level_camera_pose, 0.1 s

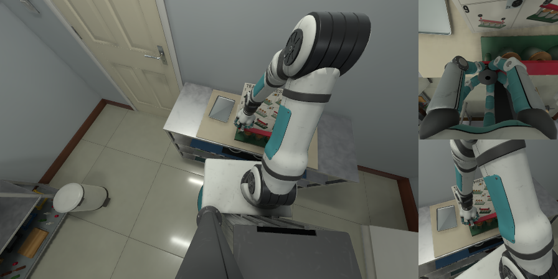R 212 779 443, -1 100 0, 31 0 -95, 31, tips 0 -23 145, 19 -12 146, 17 16 145, -10 22 145, -24 -4 145. Base. Camera 919, 0 92 40, 100 0 0
R553695361499600500531500405031t500500500i500500500m500500500r500500500l500500500 B500500500

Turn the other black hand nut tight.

R553695361500600500533500406016t501523486i473531473m470481476r503460474l539491475
